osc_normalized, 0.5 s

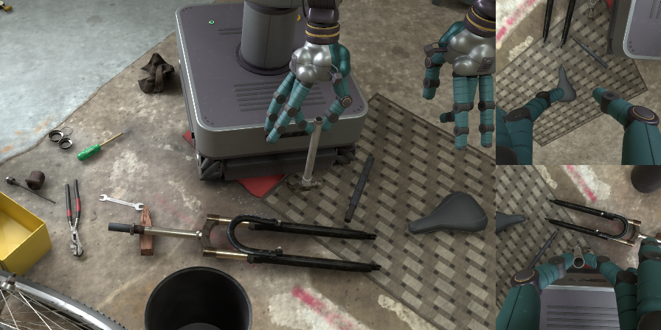R 421 38 378, 33 2 -94, 4 -100 0, 16, tips 0 -24 231, 37 137 227, 0 21 234, -37 124 232. L 468 343 462, 1 -8 -100, -100 -6 -1, 60, tips 0 46 232, 37 -164 206, 0 -43 235, -37 -164 207. Camera 1372 -420 1402, -62 18 -76, 20 98 7

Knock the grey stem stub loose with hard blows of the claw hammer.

[-0.009, 0.037, -0.359, 0.001, -0.002, -0.036, 0.99, 0.000, 0.000, 0.000, 0.000, 0.000, 0.000, 0.000, 0.000, 0.000, 0.000, 0.000, 0.000, 0.000, 0.001, 0.000, 0.000, 0.000, 0.000, 0.40, 0.000, 0.000, 0.000, 0.000, 0.000, 0.000, 0.000, 0.000, 0.000, 0.000, 0.000, 0.000]
